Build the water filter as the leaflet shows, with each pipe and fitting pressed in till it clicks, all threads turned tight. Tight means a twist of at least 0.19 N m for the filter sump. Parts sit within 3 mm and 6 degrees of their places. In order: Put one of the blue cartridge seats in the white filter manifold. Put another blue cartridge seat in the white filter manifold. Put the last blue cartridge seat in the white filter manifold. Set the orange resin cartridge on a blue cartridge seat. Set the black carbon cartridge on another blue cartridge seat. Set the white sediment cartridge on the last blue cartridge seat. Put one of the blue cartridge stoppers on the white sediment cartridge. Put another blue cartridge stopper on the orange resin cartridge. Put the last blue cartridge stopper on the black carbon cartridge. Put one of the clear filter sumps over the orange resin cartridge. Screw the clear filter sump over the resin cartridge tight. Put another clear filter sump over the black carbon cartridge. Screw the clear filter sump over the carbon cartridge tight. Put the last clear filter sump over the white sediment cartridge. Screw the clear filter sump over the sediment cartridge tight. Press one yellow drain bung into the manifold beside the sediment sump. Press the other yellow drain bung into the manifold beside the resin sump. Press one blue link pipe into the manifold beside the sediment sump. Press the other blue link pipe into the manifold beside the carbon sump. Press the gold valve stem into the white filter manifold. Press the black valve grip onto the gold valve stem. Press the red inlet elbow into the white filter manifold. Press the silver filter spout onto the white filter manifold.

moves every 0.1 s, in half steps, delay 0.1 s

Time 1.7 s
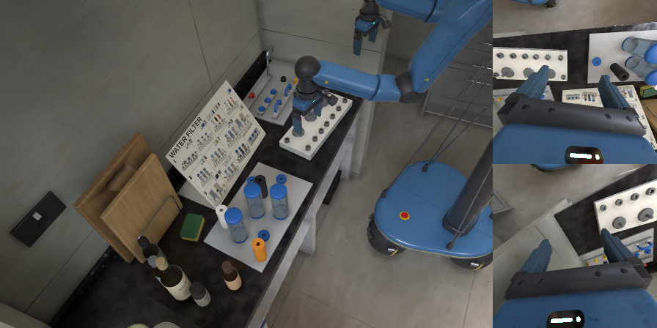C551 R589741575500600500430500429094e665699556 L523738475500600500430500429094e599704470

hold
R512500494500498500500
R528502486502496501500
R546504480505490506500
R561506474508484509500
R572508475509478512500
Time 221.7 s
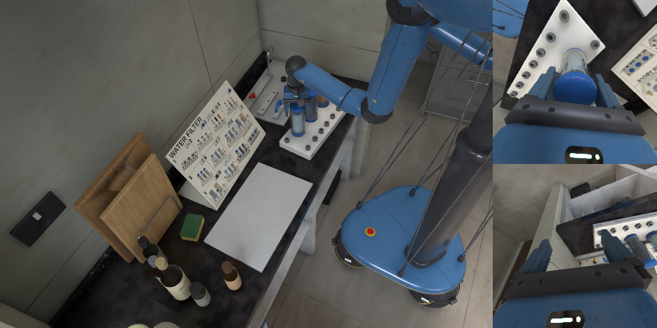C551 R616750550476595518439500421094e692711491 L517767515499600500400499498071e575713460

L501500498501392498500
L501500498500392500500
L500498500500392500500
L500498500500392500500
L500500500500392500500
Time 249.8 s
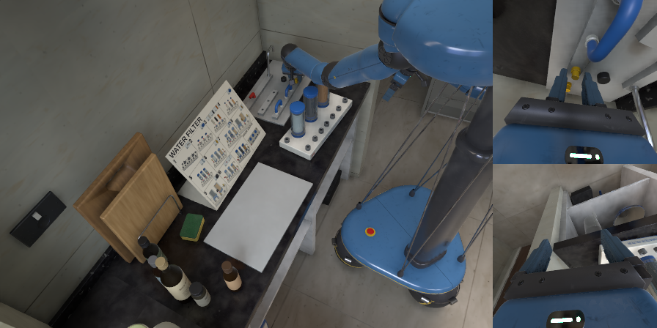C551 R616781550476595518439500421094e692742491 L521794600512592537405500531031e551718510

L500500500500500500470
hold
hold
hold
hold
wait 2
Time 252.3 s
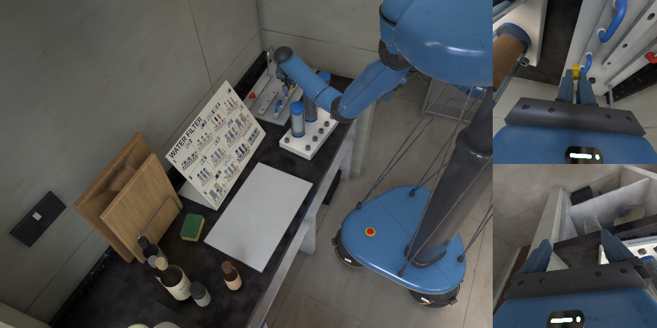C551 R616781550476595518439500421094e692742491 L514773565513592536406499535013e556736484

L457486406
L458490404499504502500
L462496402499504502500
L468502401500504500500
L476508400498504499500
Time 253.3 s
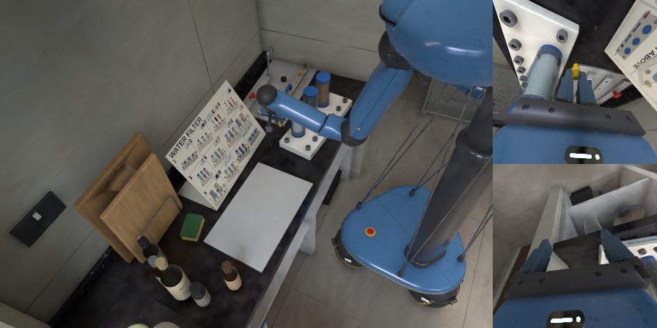C551 R616781550476595518439500421094e692742491 L500775513516592535409500542013e562742462

L526528472
L514520488
L504512498
L500506500
L500502500
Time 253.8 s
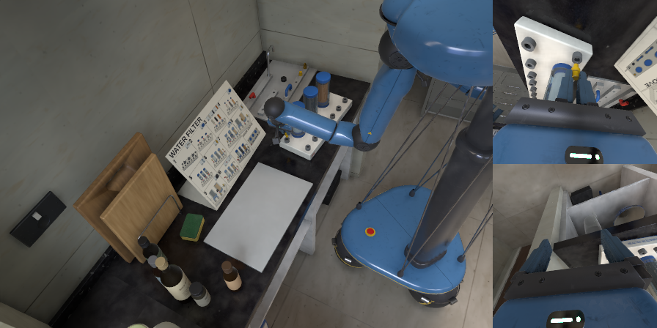C551 R616781550476595518439500421094e692742491 L505781506516592535409500542013e569743459

hold
hold
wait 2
L500506500
L498512499
L500516500
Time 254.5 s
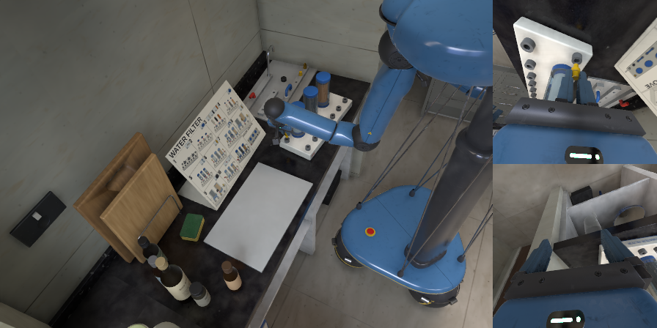C551 R616781550476595518439500421094e692742491 L505782506516592535409500542013e569743458

L500518500
hold
hold
hold
L501512498
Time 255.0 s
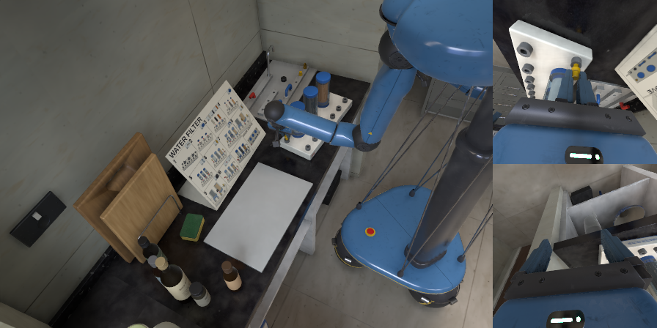C551 R616781550476595518439500421094e692742491 L505784506516592535409500542013e570743458

L501520498500500500500
L500524500
L500526500
L500528500
L500526500
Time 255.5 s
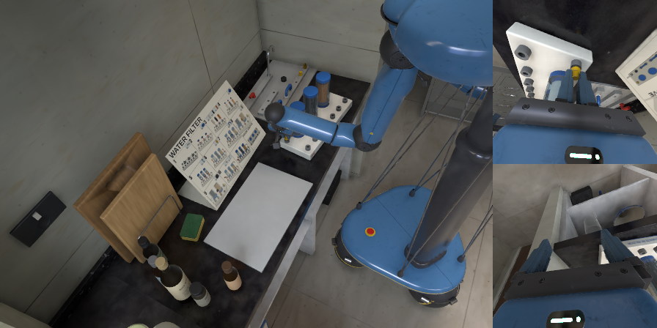C551 R617781549476595518439500421094e692742491 L505787506516592536410499543013e570743458

L500526500
hold
hold
L502516501
L502506501
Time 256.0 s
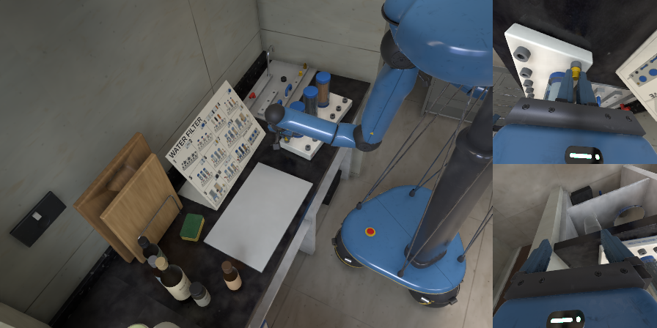C551 R617781549476595518439500421094e692742491 L505787506516592536410499543013e570743458

L502502501
L500498500
hold
hold
L500500500
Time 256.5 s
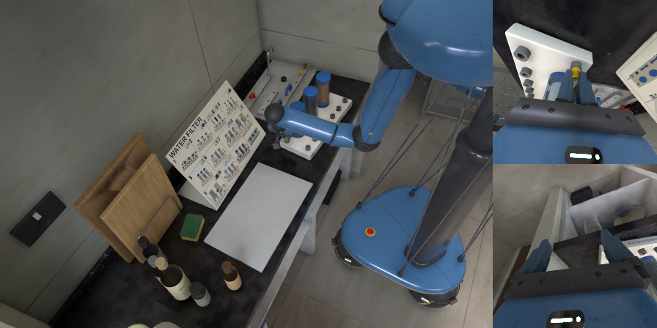C551 R616781550477595518439500421094e692742491 L505787506516592535409500542013e570744458

L500504500500500500513
hold
hold
hold
hold
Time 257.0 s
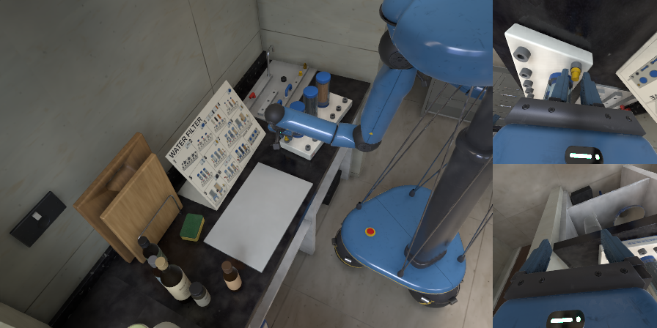C551 R616781550476595518439500421094e692742491 L505788506516592535409500542026e570743458

hold
hold
hold
L500492500
L500484500
L500478500
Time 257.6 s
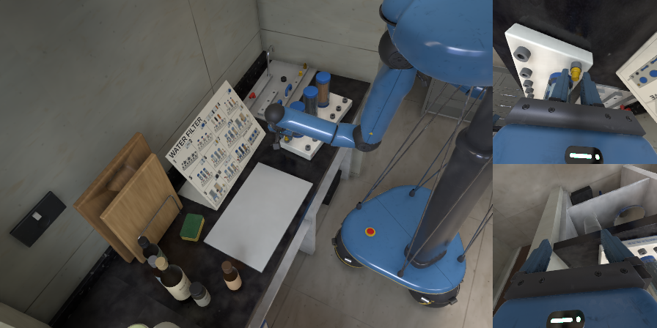C551 R616781550476595518439500421094e692742491 L505788506516592535409500542026e570743458

L499474502
L487474510500496500500
L474476520501490498500
L459482539503484500500
L452486559503480500504
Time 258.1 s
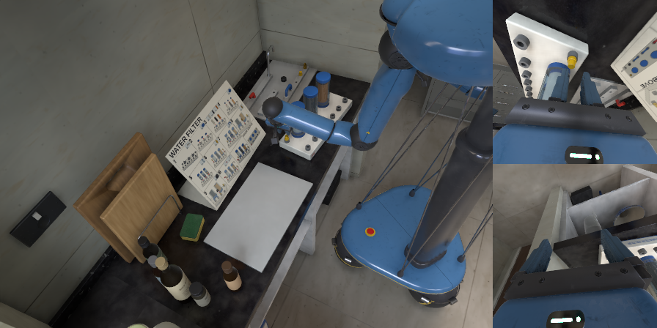C551 R616781550476595518439500421094e692742491 L502781508515592536408500539026e567743460

L457490581504476498500
L470494598506472499500
L481496606506470499500
L489496608506470499500
L499498608504470501500
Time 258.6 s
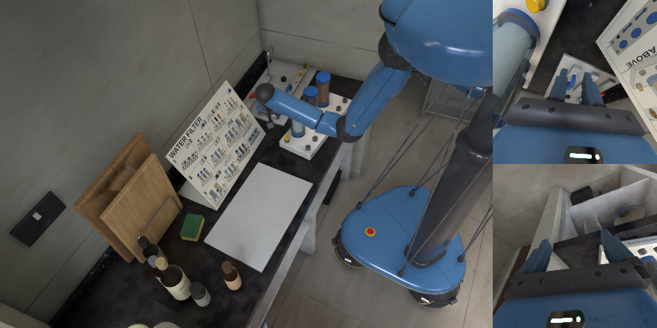C551 R616781550477595518439500421094e692742491 L493779528508591541402500519030e557740468

L505500608504470501500
L511500607506468499500
L516500606506466502500
L524502602506466502500
L531502600506466502500
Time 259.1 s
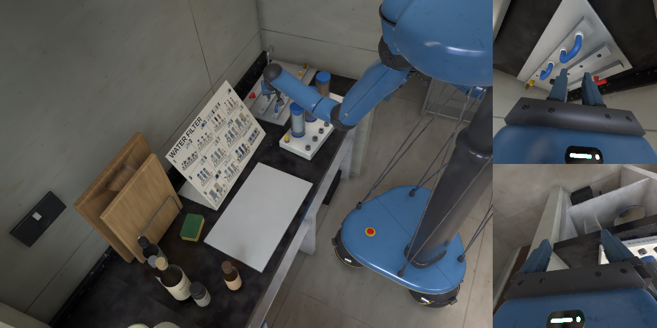C551 R616781550477595518439500421094e692742491 L494778561494589546401500487030e555737479

L538504598506464502500
L544504597506464502500
L549506594506464502500
L553508589505464504500
L560512582505464504500
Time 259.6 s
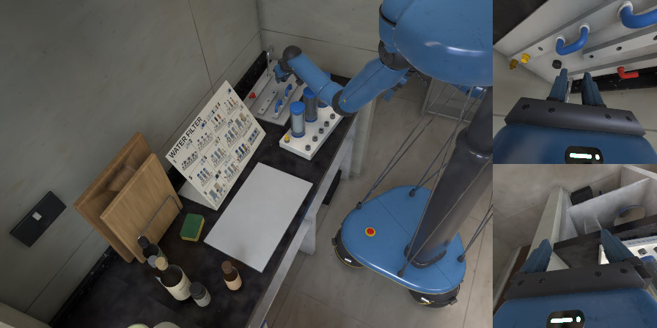C551 R616781550477595518439500421094e692742491 L505780588477586545411500455030e559733492

L564512577505464504500
L563514566505468504500
L558514555505472504500
L547518541505478504500
L534520531504484501500
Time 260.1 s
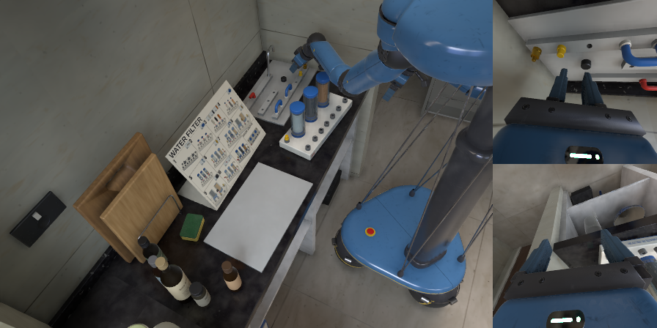C551 R616781550477595518439500421094e692742491 L521784608461584538429499429030e566725509

L517516513503492500500
L505506504
L501504498500500500500
hold
hold
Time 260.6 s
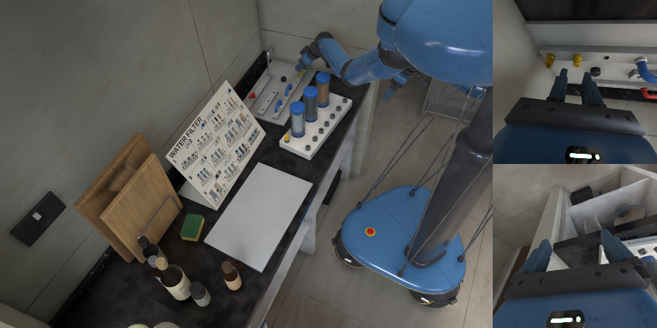C551 R616781550476595518439500421094e692742491 L526787612457582537435500424030e568721514

hold
L497508500
L496516502
L496520502
L499520502
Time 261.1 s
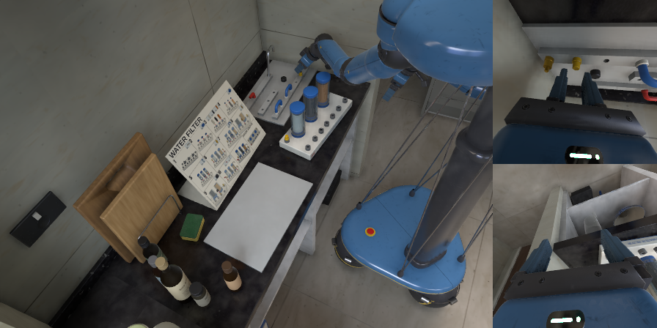C551 R616781550476595518439500421094e692742491 L525790612457582537435500424030e567720515

L500518500
L501514498
L500508500
L500502500
hold
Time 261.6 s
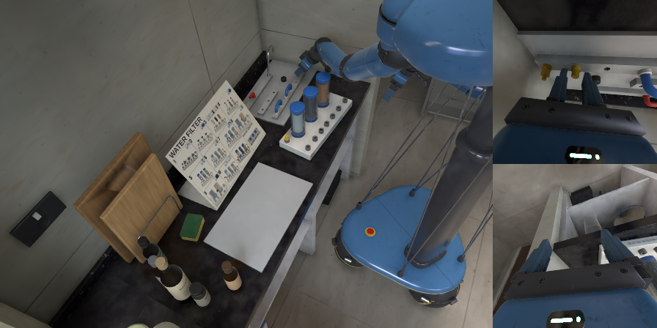C551 R616781550476595518439500421094e692742491 L525793612457582537435500424030e567718517

L501500498500500500470
hold
hold
hold
hold
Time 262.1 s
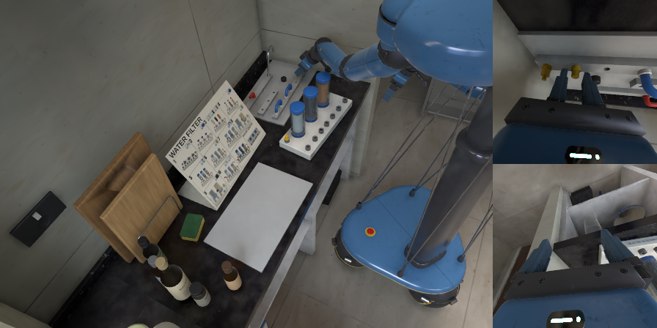C551 R616781550476595518439500421094e692742491 L525794612457582537435500424021e567718517

hold
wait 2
L499492502
L500482500
L500474500
L501472498
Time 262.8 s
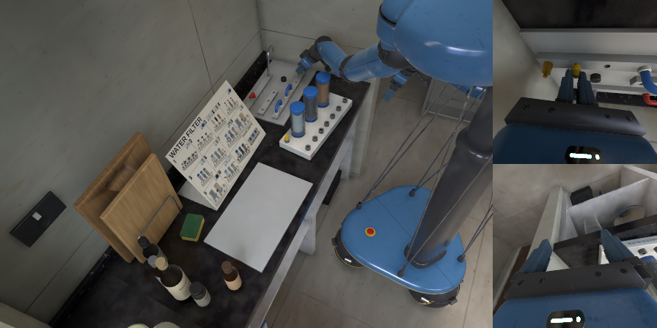C551 R616781550476595518439500421094e692742491 L525791612457582537435500424013e567719516

L509472489500496500500
L518472476500490500500
L533476457500482500500
L545480442500476500500
L557484430499470502500
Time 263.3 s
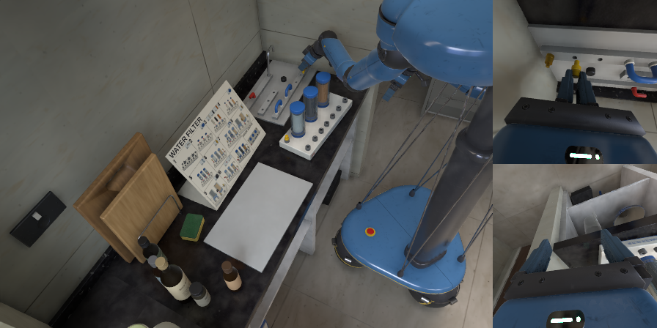C551 R616781550476595518439500421094e692742491 L528785608455582535439500421013e571725509

L561484421499466502500
L563484415500464500500
L562486414500464500500
L551488418499466502500
L537490423497470500500
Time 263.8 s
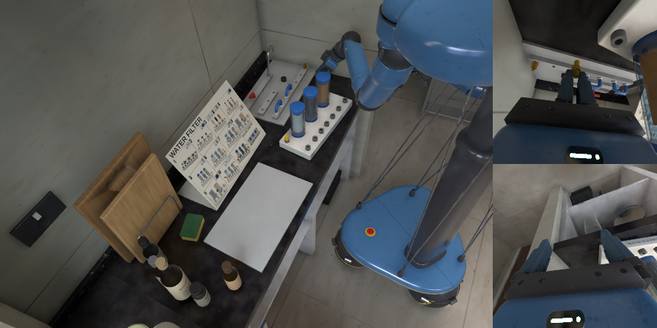C551 R616781550476595518439500421094e692742491 L546779585446582519468501405013e580735494

L522500436498478499500
L508510453498486499500
L502512474500492500500
L501508493
L500506500
